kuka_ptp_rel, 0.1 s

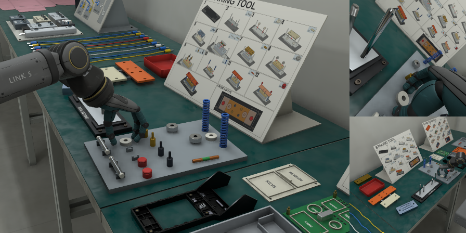R joints 102 99 84 130 -119 59 33, 434 -132 24, 0 0 -100, 100 0 0, 35, tips 12 16 105, 18 63 105, 4 64 105. Torso joints 532. Base. Camera 176 -867 434, 41 81 -42, 89 -45 1

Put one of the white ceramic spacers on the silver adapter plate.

GRIP(34.0)
SET_thumb({thumb_x 0.0, thumb_y 2.1, thumb_z 0.0})
SET_index({index_x 0.0, index_y -1.6, index_z 0.0})
SET_middle({middle_x 0.0, middle_y -1.4, middle_z -0.7})
